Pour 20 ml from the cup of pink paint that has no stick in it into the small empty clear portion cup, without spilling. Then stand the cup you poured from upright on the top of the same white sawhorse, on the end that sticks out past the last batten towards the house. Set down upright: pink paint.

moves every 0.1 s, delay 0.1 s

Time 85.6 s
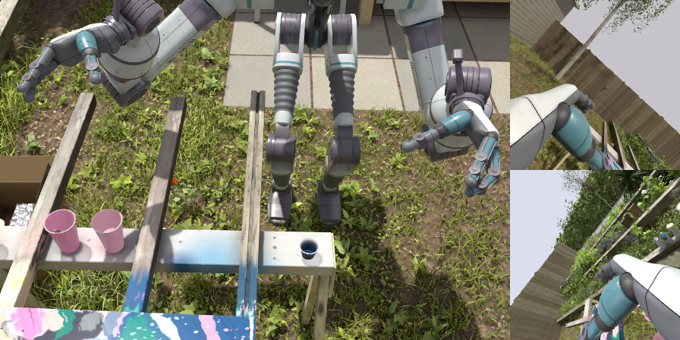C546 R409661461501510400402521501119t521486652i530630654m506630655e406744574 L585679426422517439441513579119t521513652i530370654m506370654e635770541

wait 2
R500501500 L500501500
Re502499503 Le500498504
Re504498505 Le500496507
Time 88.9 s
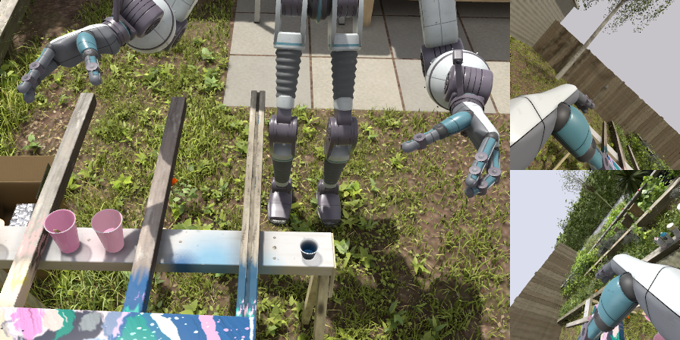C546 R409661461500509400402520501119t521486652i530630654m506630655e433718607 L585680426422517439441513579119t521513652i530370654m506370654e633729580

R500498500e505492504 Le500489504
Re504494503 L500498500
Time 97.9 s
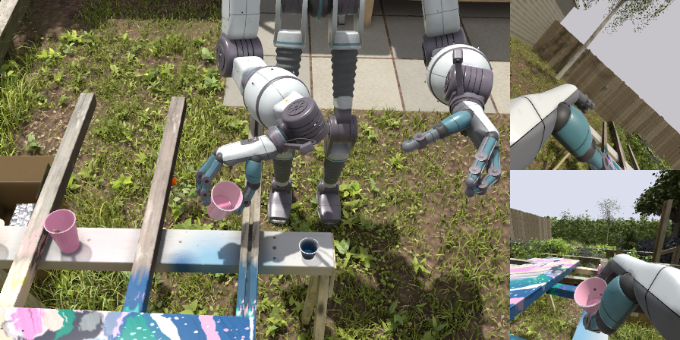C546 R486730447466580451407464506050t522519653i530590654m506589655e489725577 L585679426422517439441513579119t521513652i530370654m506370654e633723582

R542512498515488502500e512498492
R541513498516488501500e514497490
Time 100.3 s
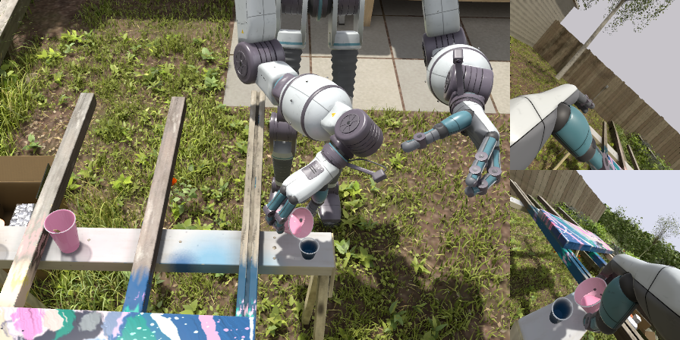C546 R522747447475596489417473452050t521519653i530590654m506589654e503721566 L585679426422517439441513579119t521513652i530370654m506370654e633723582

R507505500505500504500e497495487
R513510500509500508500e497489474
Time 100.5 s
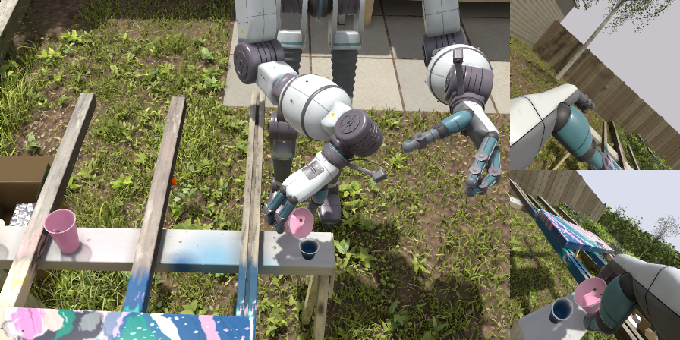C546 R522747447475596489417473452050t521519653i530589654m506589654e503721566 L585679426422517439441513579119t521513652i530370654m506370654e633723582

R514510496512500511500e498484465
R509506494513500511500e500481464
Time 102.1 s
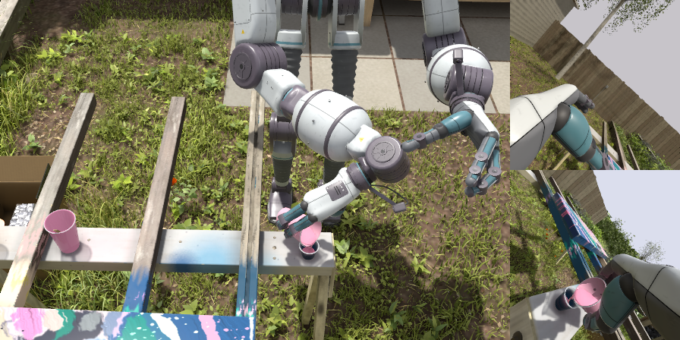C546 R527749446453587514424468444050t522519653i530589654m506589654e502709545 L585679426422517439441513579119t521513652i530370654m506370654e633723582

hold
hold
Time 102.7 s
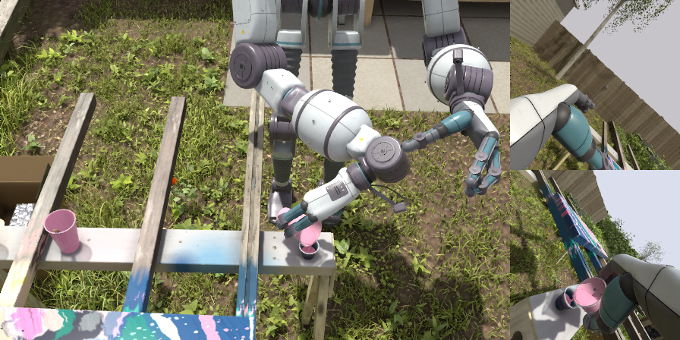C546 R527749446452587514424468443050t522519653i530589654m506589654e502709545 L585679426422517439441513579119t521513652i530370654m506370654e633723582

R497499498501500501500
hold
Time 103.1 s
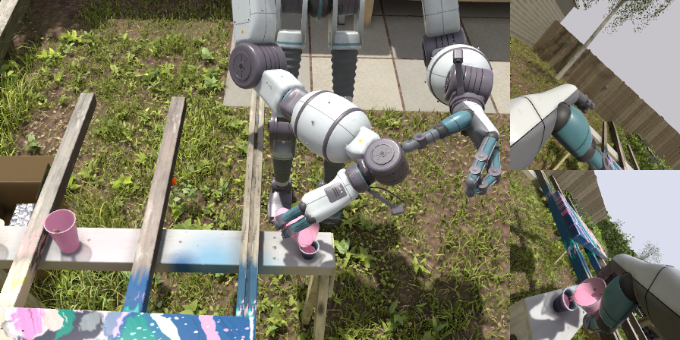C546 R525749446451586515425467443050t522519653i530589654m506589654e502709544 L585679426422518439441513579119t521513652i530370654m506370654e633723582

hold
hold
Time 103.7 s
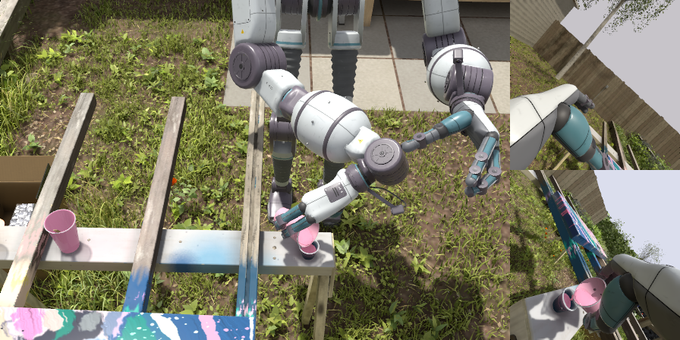C546 R525749446451586515425467443050t522519653i530589654m506589654e502709544 L585679426422517439441513579119t521513652i530370654m506370654e633723582

hold
R500501500499500499500
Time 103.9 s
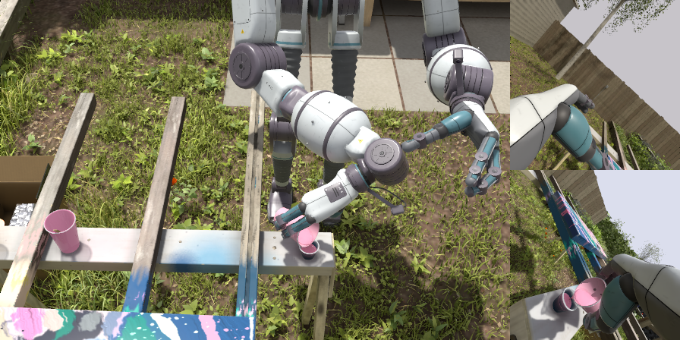C546 R525749446451586515425467443050t522519653i530589654m506589654e502709544 L585679426422517439441513579119t521513652i530370654m506370654e633723582

hold
hold
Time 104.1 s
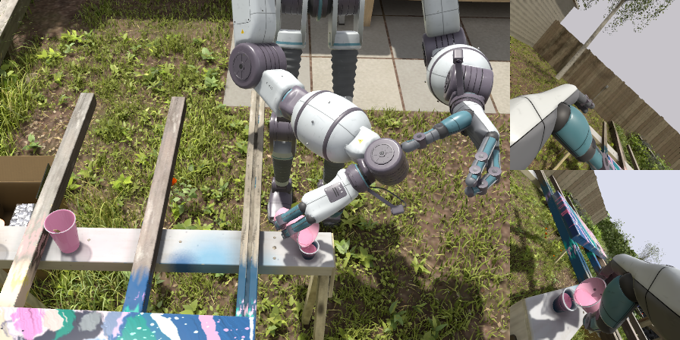C546 R526749446451586515425467443050t522519653i530589654m506589654e501709544 L585679426422517439441513579119t521513652i530370654m506370654e633723582

hold
hold
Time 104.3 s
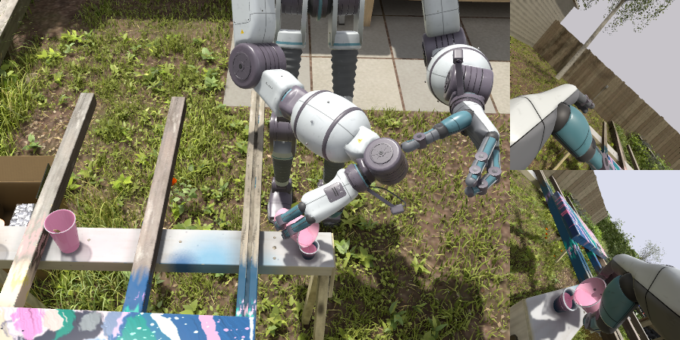C546 R525749446452586515424467443050t522519653i530589654m506589654e501709545 L585679426422517439441513579119t521513652i530370654m506370654e633723582

hold
hold
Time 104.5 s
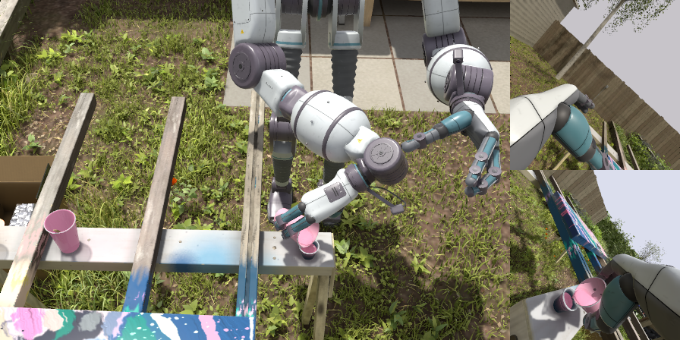C546 R526749446452586515424467443050t522519653i530589654m506589654e501709545 L585679426422517439441513579119t521513652i530370654m506370654e633723582

hold
hold
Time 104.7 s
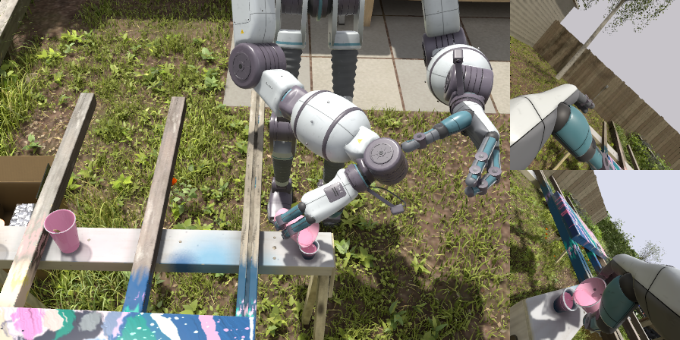C546 R525749446452586515424467443050t522519653i530589654m506589654e501709545 L585679426422517439441513579119t521513652i530370654m506370654e633723582

hold
hold
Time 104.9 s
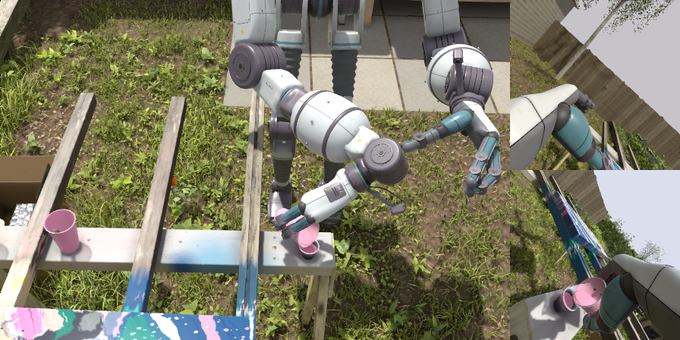C546 R525749446452586515424467443050t522519653i530589654m506589654e501709545 L585679426422517439441513579119t521513652i530370654m506370654e633723582

hold
hold
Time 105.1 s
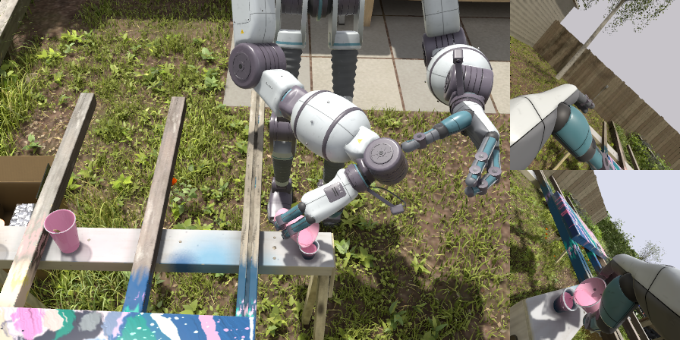C546 R525749446452586515424467443050t522519653i530589654m506589654e501709545 L585679426422517439441513579119t521513652i530370654m506370654e633723582

hold
hold
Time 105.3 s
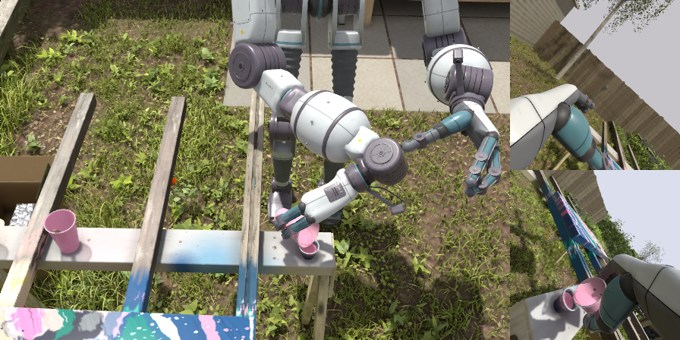C546 R525749446452586515424467443050t522519653i530589654m506589654e501709545 L585679426422517439441513579119t521513652i530370654m506370654e633723582

hold
hold
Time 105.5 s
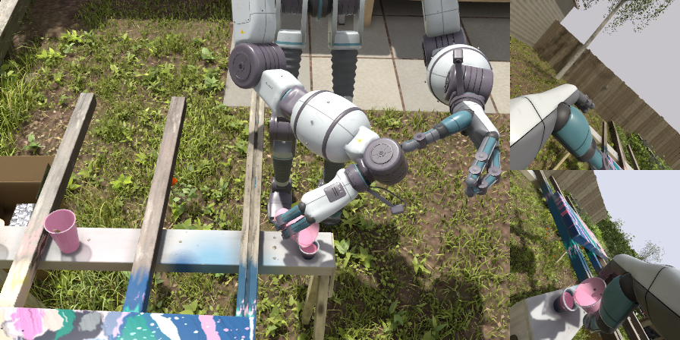C546 R525749446452586515424467443050t522519653i530589654m506589654e501709545 L585679426422517439441513579119t521513652i530370654m506370654e633723582

hold
hold
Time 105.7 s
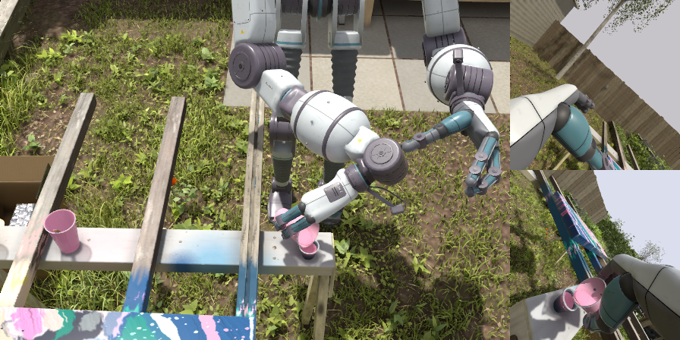C546 R525749446452586515424467443050t522519653i530589654m506589654e501709545 L585679426422517439441513579119t521513652i530370654m506370654e633723582

hold
hold
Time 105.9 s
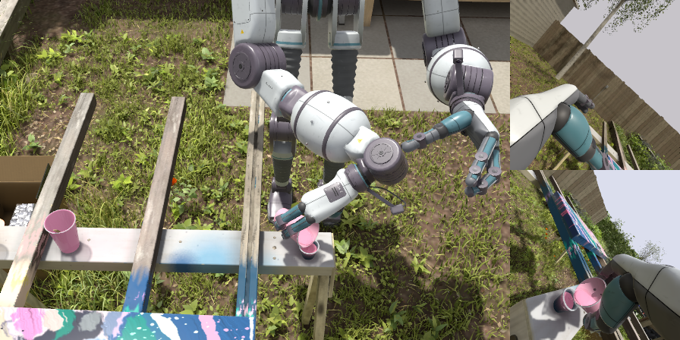C546 R525749446452586515424467443050t522519653i530589654m506589654e501709545 L585679426422517439441513579119t521513652i530370654m506370654e633723582

hold
hold
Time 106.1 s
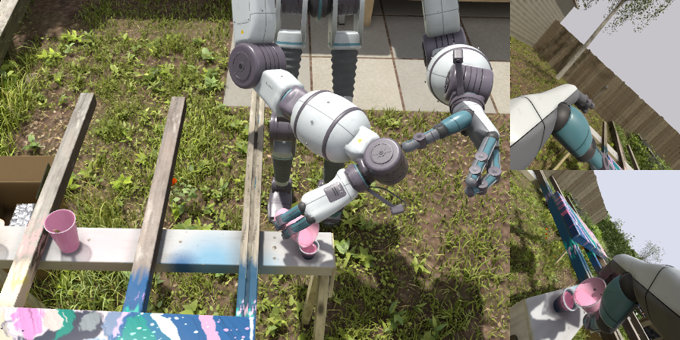C546 R525749446452586515424467443050t522519653i530589654m506589654e501709545 L585679426422517439441513579119t521513652i530370654m506370654e633723582

hold
hold
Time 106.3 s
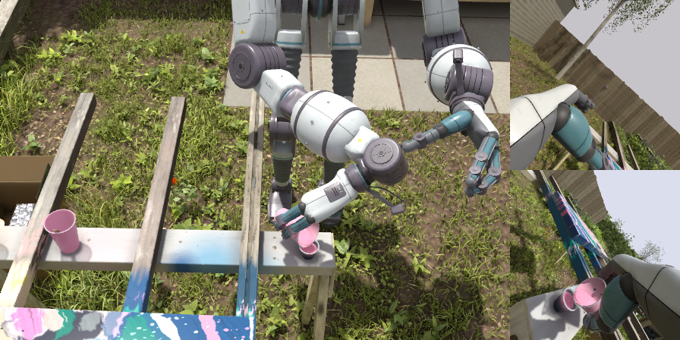C546 R525749446452586515424467443050t522519653i530589654m506589654e501709545 L585679426422517439441513579119t521513652i530370654m506370654e633723582

Rm500498500
hold
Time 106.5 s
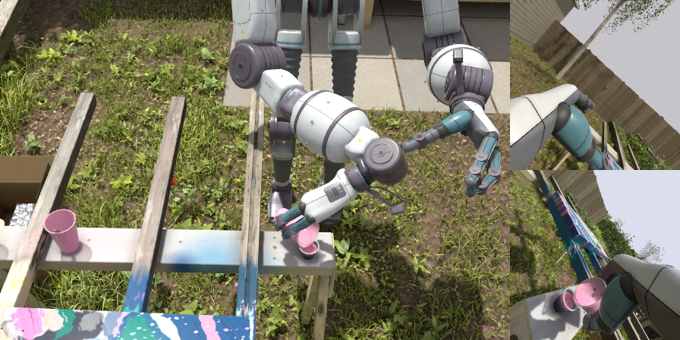C546 R525749446452586515424467443050t522519653i530589654m506589654e501709545 L585679426422517439441513579119t521513652i530370654m506370654e633723582

hold
hold
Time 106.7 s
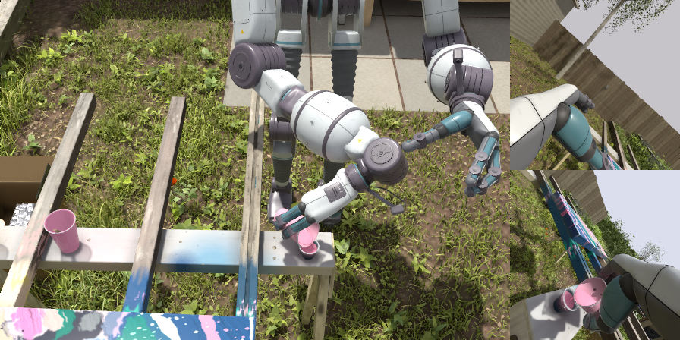C546 R525749446452586515424467443050t522519653i530590654m506590654e501709545 L585679426422517439441513579119t521513652i530370654m506370654e633723582

R499500501498500499500
R497501503493500494500
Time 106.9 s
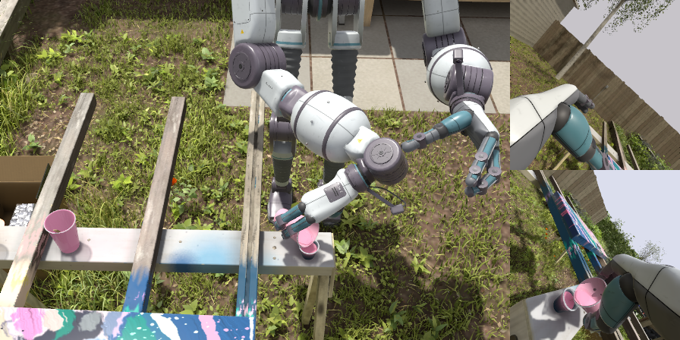C546 R525749446452586515424467443050t522519653i530590654m506590654e501709545 L585679426422517439441513579119t521513652i530370654m506370654e633723582

R495503505488500489500
R493503507485500487500
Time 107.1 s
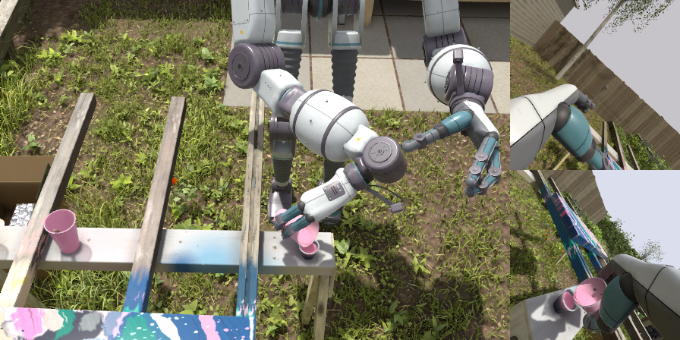C546 R525750446454588511423468444050t522519653i530590654m506590654e500710547 L585680426422517439441513580119t521513652i530370654m506370654e633723582

R494503508485500487500
R494503507486500488500
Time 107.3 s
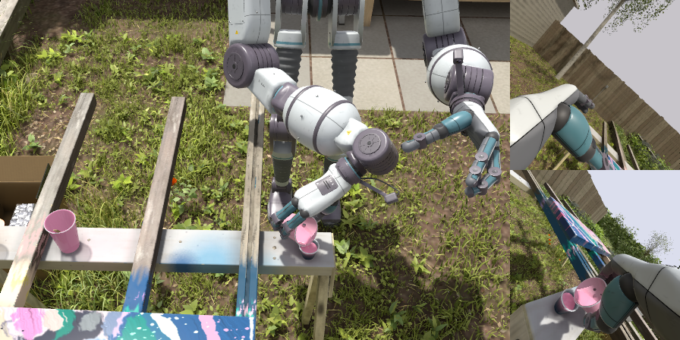C546 R524750447463593502420470448050t522519653i530590654m506590654e496714552 L585680426422517439441513580119t521513652i530370654m506370654e633723582

R496502505489500490500
R497501503493500494500
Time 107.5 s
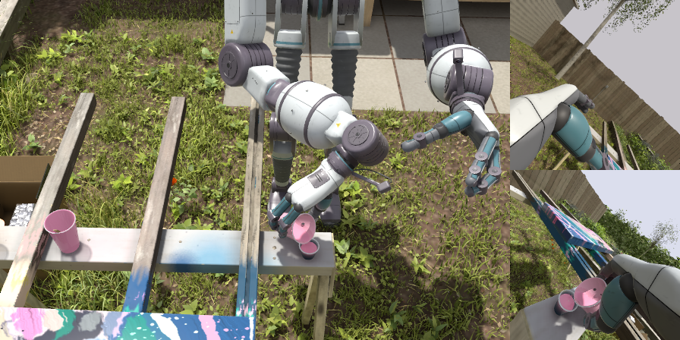C546 R524751448471596493418472451050t522519653i530590654m506590654e493717558 L585679426422517439441513580119t521513652i530370654m506370654e633723582

hold
hold
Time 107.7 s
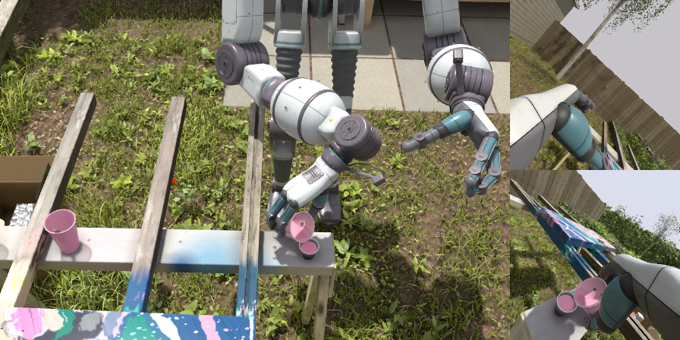C546 R523751448477596488416474452050t522519653i530590654m506590654e491719562 L585679426422517439441513580119t521513652i530370654m506370654e633723582

hold
hold
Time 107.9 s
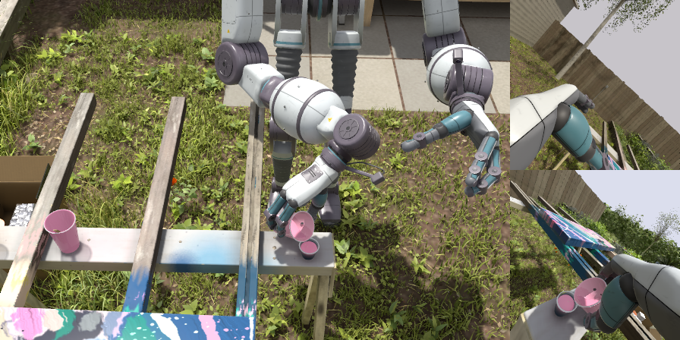C546 R523752448477596487416473452050t522519653i530590654m506590654e491719562 L585679426422517439441513580119t521513652i530370654m506370654e633723582

R500500500
hold
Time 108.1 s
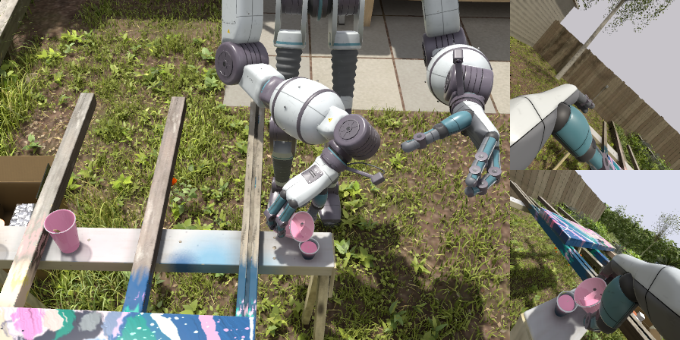C546 R523752448477596487416473452050t522519653i530590654m506590654e491719562 L585679426422517439441513580119t521513652i530370654m506370654e633723582

hold
hold
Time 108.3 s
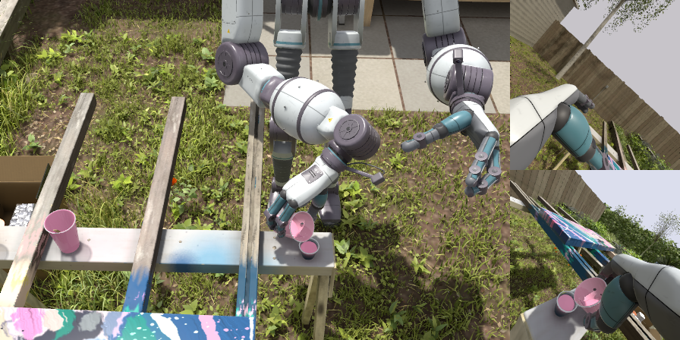C546 R523752448477596487416473452050t522519653i530590654m506590654e491719562 L585679426422517439441513579119t521513652i530370654m506370654e633723582

hold
hold
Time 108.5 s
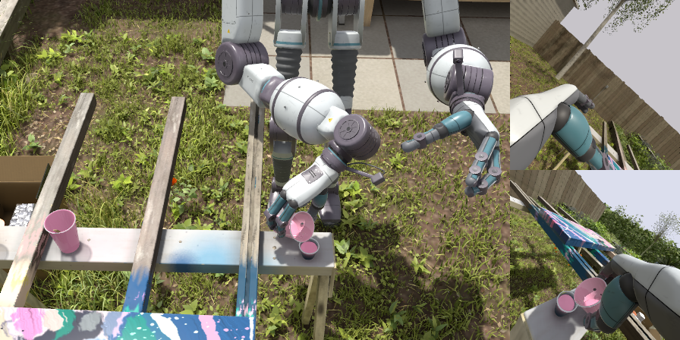C546 R523752448477596487416473452050t522519653i530590654m506590654e491719562 L585679426422517439441513579119t521513652i530370654m506370654e633723582

hold
hold
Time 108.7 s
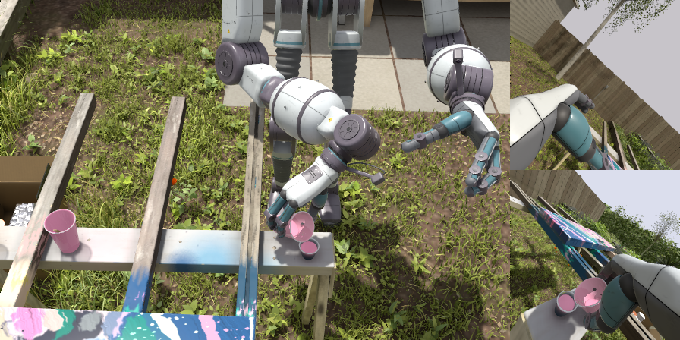C546 R523752448477596487416473452050t522519653i530590654m506590654e491719562 L585679426422517439441513579119t521513652i530370654m506370654e633723582

hold
hold
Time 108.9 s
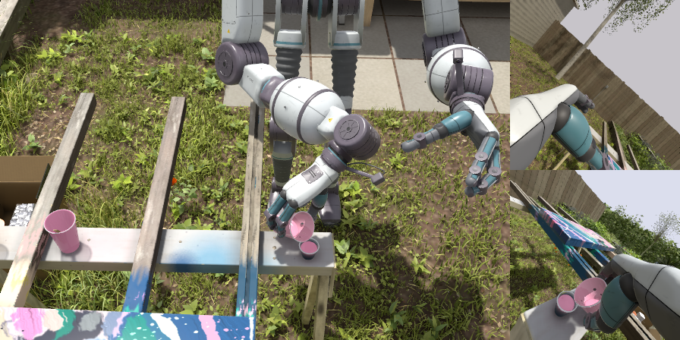C546 R523752448477596487416473452050t522519653i530590654m506590654e491719562 L585679426422517439441513579119t521513652i530370654m506370654e633723582

hold
hold
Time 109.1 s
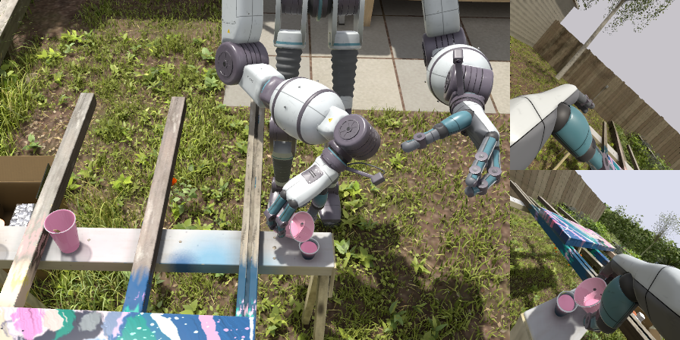C546 R523752448477596487416473452050t522519653i530590654m506590654e491719562 L585679426422517439441513579119t521513652i530370654m506370654e633723582

R500499500500498498500
R499497500500495496500
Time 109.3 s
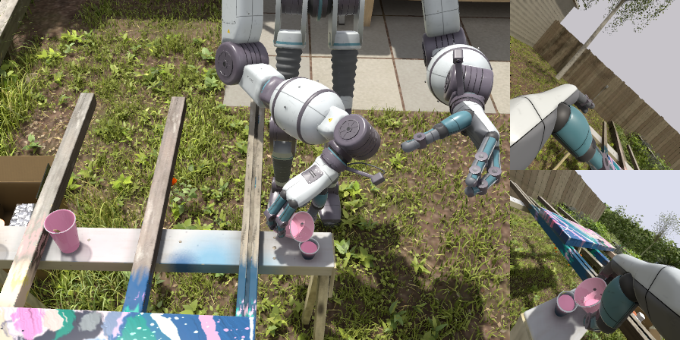C546 R523752448477596487416473452050t522519653i530590654m506590654e491719562 L585679426422517439441513579119t521513652i530370654m506370654e633723582

R497495500499490493500
R497493501498487491500e472503514
